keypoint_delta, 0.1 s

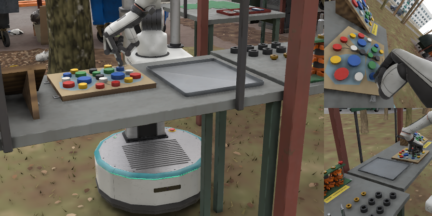R -168 433 1662, 0 100 -1, -99 0 -14, 0, tips 30 61 114, 25 64 175, 9 62 106, -14 57 94, -31 55 85. Camera 483, -1 35 94, 100 1 0

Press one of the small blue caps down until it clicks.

R479487509500500501500500502t500501500i499504501m501500500r500500500l500500500
